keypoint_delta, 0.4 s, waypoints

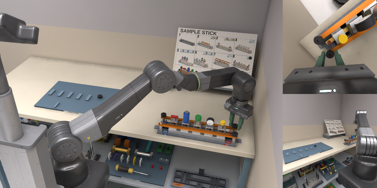R 416 868 1083, 0 100 0, -69 0 72, 31. Base. Camera 933, -1 54 84, 100 1 0

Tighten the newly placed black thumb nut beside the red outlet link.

R499501499516500542485500460 B500500500
